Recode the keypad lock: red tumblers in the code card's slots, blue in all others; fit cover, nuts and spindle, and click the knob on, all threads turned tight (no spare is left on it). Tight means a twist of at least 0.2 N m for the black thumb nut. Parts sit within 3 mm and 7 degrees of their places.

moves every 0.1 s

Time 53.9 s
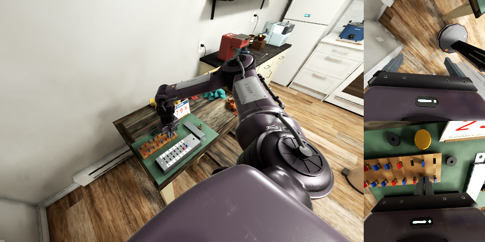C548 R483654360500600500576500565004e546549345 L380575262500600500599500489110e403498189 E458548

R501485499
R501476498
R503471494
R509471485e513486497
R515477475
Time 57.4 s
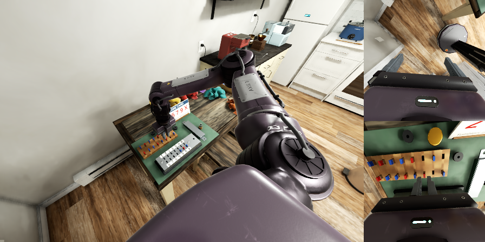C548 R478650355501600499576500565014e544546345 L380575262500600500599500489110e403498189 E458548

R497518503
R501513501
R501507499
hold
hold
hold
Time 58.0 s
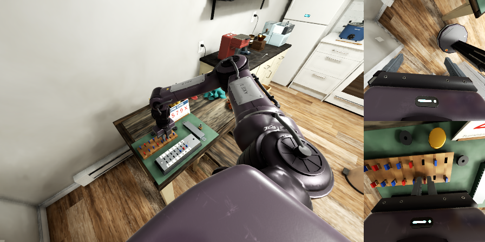C548 R477655356500600500576500565014e542550346 L380575262500600500599500489110e403498189 E458548

R501499499500500500486
hold
hold
hold
hold
hold
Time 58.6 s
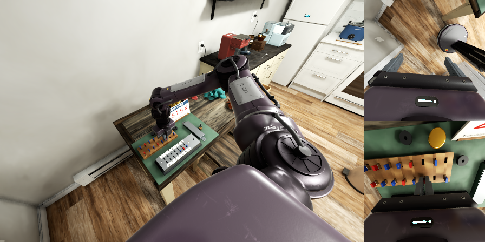C548 R477655356500600500576500565004e542550346 L380575262500600500599500489110e403498189 E458548

R501495499
R501488499
R501480498
R502472497
R506470491
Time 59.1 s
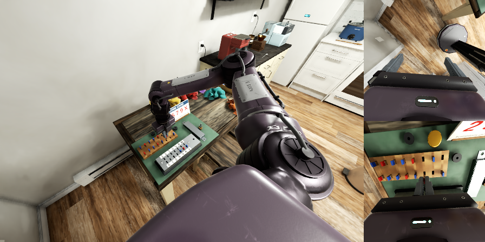C548 R478646355500600500576500565004e545547345 L380575262500600500599500489110e403498189 E458548

R512474481e515489498
R519482471e520492497
R525491464e522497496
R527498461
R525502462500500500500
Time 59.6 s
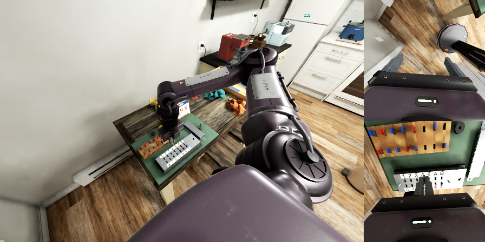C548 R489639338500600500576500565004e557544344 L380575262500600500599500489110e403498189 E458548

R520507469
R513513480
R506516490
R502514496
R501509499
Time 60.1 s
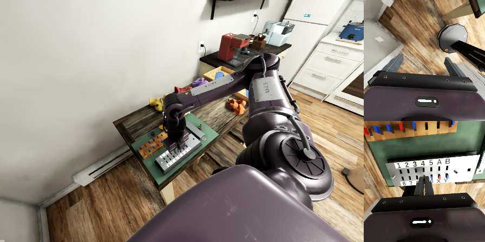C548 R494646330500600500576500565004e560547343 L380575262500600500599500489110e403498190 E458548

hold
R501500499
hold
hold
R500506499
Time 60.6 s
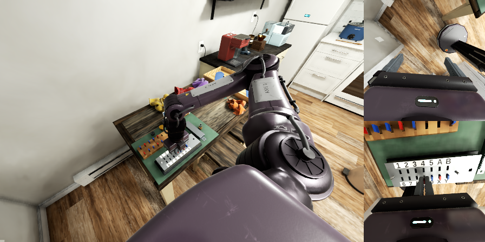C548 R494647330500600500576500565004e560548343 L380575262500600500599500489110e403498189 E458548

R500512499500500500510
R501509499
hold
hold
hold
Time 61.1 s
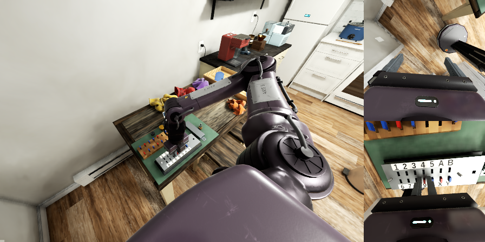C548 R494650330500600500576500565014e559549343 L380575262500600500599500489110e403498189 E458548

hold
hold
R500494500e496495501
R500488500
R496486502
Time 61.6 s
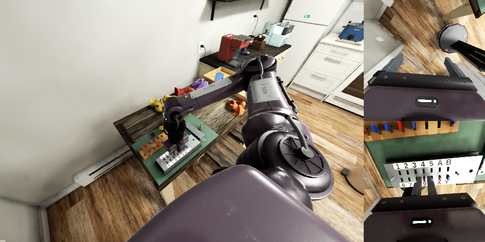C548 R494649331500600500576500565014e560549343 L380577262500600500599500489110e402498189 E458548

R492487507
R483491516
R477497522
R472499525
R470500527e468496504
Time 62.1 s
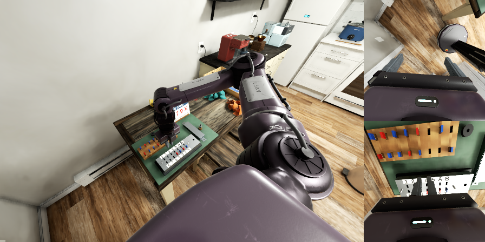C548 R482646341500600500576500565014e551547345 L380576262500600500599500489110e402498189 E458548

R472505526
R476509524
R483516516
R491520508
R498518503
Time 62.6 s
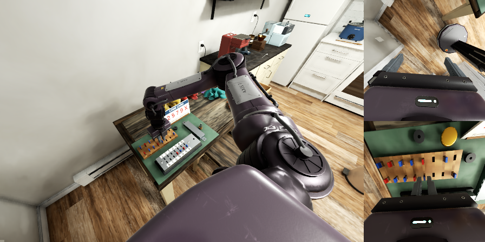C548 R472652351500600500576500565014e539548346 L380575262500600500599500489110e403497189 E458548

R500513500
R501507499
R501502499
hold
hold
R501499499501500500486
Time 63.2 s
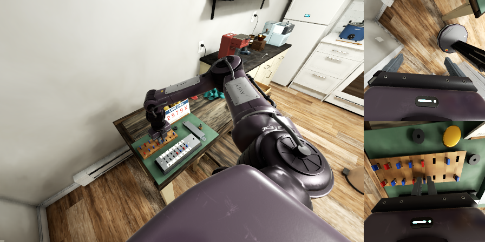C548 R472655351500600500576500565014e538550346 L380575262500600500599500489110e403498189 E458548

hold
R501499499500500500500
hold
hold
hold
R501495499
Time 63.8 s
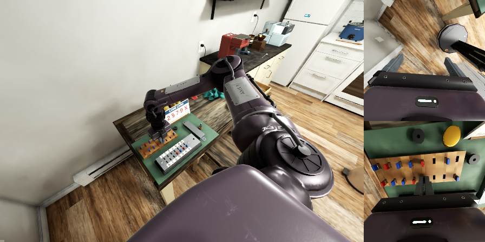C548 R472655351500600500576500565004e538550346 L380575262500600500599500489110e403498189 E458548

R501489499
R501480499e502488500
R502472497
R506470491
R513474482
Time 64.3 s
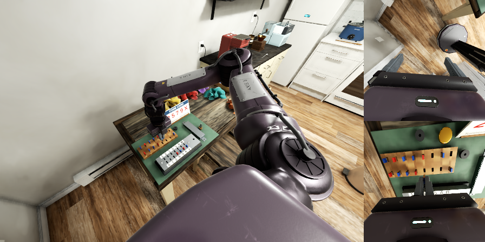C548 R474643349500600501576500565004e541545345 L380575262500600500599500489110e403498189 E458548

R520482473
R526492465
R528498462e519500497
R527502463
R522507471
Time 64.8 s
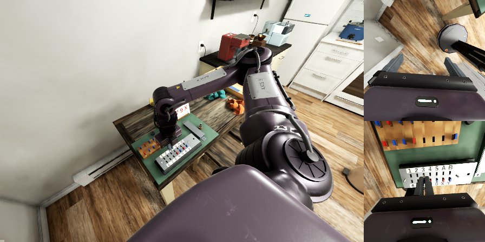C548 R487640330500600501576500565004e553543344 L380575262500600500599500489110e403497189 E458548

R514513481
R507515490
R503514495
R501509499
R501504499
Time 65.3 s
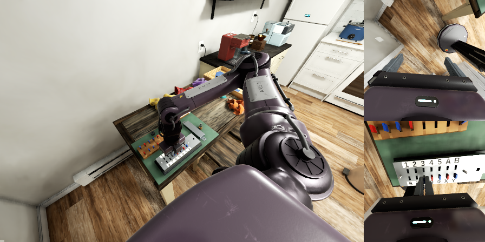C548 R490647327500600500576500565004e555547344 L380575262500600500599500489110e403497189 E458548

hold
hold
hold
R500506500
R500512500500500500510
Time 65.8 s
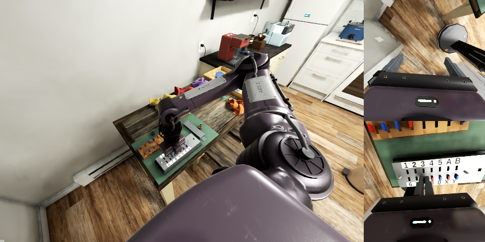C548 R490649327500600500576500565004e554548344 L380575262500600500599500489110e403497190 E458548

R500509499
hold
hold
hold
hold
R501498499
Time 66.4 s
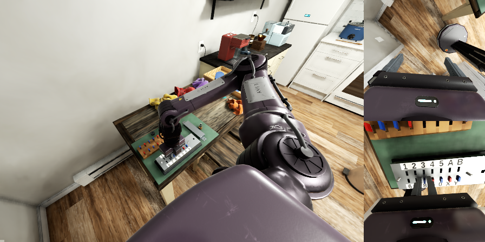C548 R490650327500600500576500565014e554549344 L380575262500600500599500489110e403497189 E458548

R501493499
R500488500
R497486503
R492487507e492491501
R483492514
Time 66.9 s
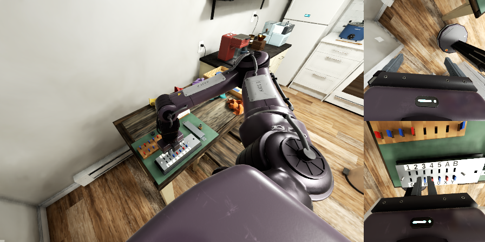C548 R487645329500600500576500565014e553547344 L380575262500600500599500489110e403498190 E458548

R474497521
R471500524
R469500526
R471504525e469500501
R474510522e470503500
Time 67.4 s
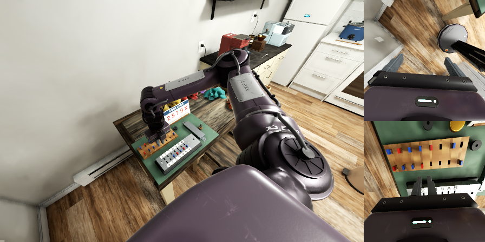C548 R471646343500600500576500565014e540546346 L380575262500600500599500489110e403498189 E458548

R483517515e475508499
R491520508
R497517504
R500513501
R501507499
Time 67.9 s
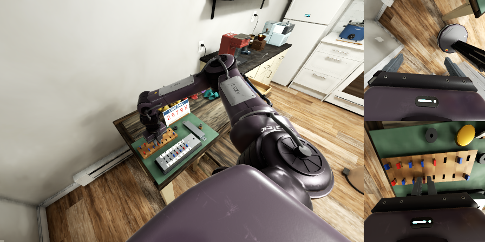C548 R467654347500600500576500565014e532549345 L380574262500600500599500489110e403497189 E458548

hold
hold
hold
R501499499500500500486
hold
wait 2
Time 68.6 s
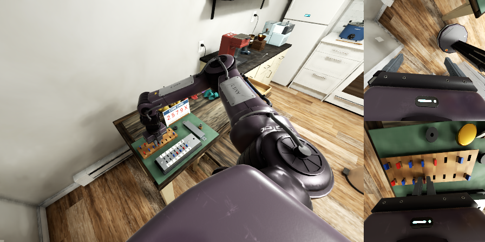C548 R467655347500600500576500565004e532550345 L380574262500600500599500489110e403497189 E458548

hold
hold
R501495500
R501488500
R501480498
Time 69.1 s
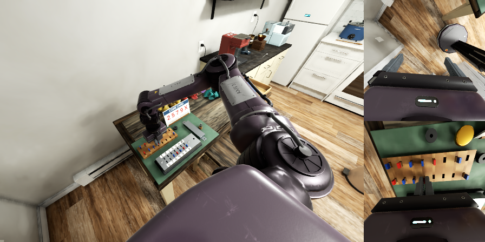C548 R467652347500600500576500565004e533549345 L380574262500600500599500489110e403497189 E458548

R503473497
R507470491
R514473482e514488500
R522482474e519491500
R527492467e519495499
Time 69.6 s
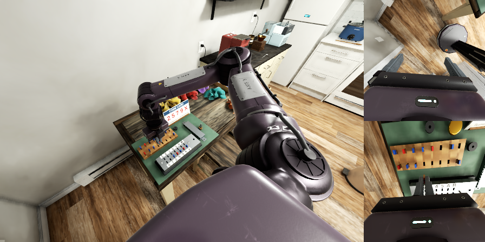C548 R473640340500600500576500565004e541544345 L380576262500600500599500489110e403498189 E458548

R530499464
R528501465
R523507471
R515513481
R507515490
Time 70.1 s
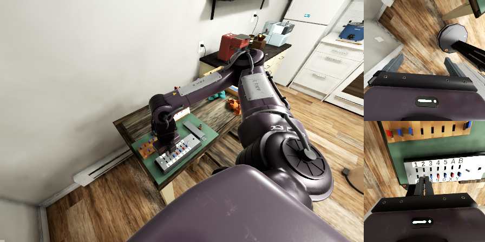C548 R485642324500600500576500565004e549546345 L380575262500600500599500489110e403498190 E458548

R503514496
R501510499
R501504499
hold
hold
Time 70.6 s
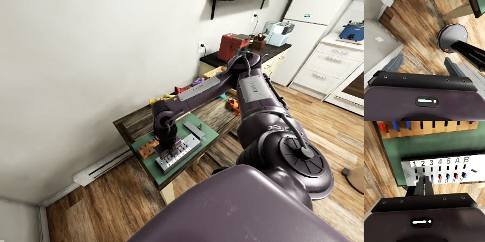C548 R486647323500600500576500565004e549548345 L380575262500600500599500489110e403498189 E458548

hold
R500506500
R500512500500500500510
R501509499
hold
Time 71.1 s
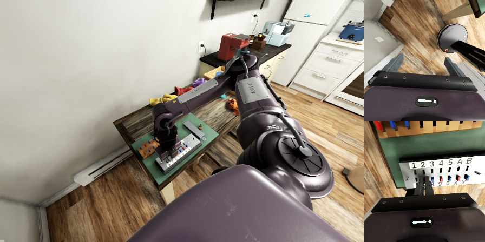C548 R486650323500600500576500565004e548549345 L380575262500600500599500489110e403498189 E458548

hold
hold
hold
hold
R501494500
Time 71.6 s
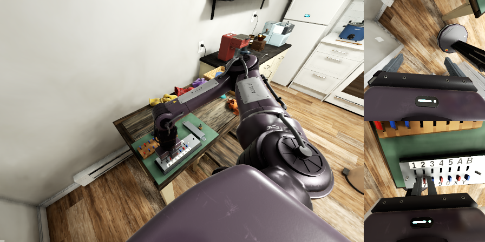C548 R486650323500600500576500565014e548549345 L380575262500600500599500489110e403498189 E458548

R500488500
R496485502e497491500
R491487506e493491501
R482492514e484494501
R474497520
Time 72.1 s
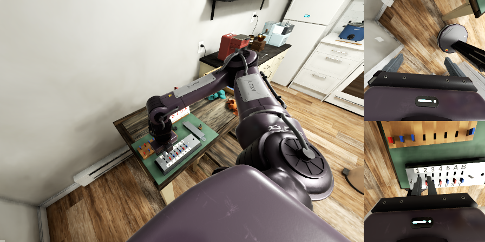C548 R480645328500600500576500565014e546546346 L380575262500600500599500489110e403497190 E458548

R469499524
R467500525
R470505523
R473510521
R482516515e477506498
